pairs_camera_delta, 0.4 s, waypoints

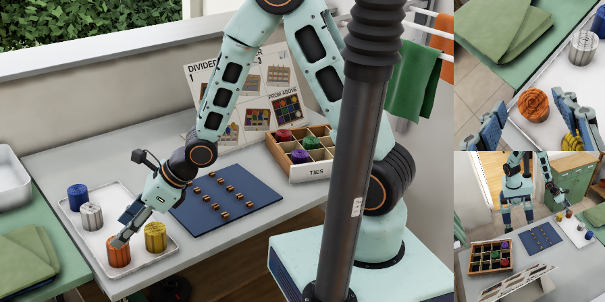R -230 172 1095, -64 65 41, 2 -51 86, 68. Base. Camera 816, 1 -86 -51

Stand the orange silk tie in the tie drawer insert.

position x=-11 y=+25 z=+17 rotation rx=-0.1 ry=+0.0 rz=+0.1 | base forward=+0 left=+0 turn_left=+0.0
